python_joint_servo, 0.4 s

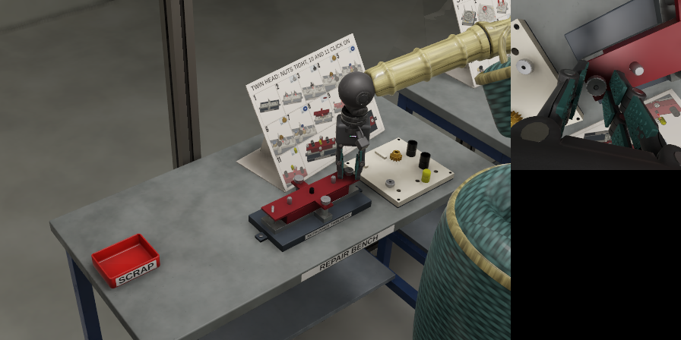R joints 121 53 59 123 -78 -76 111, 610 -217 92, 0 0 -100, 73 68 0, 31. Torso joints 612. Base. Camera -318 967 1211, 59 -54 -60, -68 -73 0
arm.servo_j([2.104, 0.926, 1.030, 2.150, -1.362, -1.325, 1.935])
arm.gripper.move(0.031)
torso.move(0.612)
base.move(0.000, 0.000, 0.000)

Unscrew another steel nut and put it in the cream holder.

arm.servo_j([2.104, 0.926, 1.030, 2.150, -1.362, -1.323, 1.932])
arm.gripper.move(0.000)
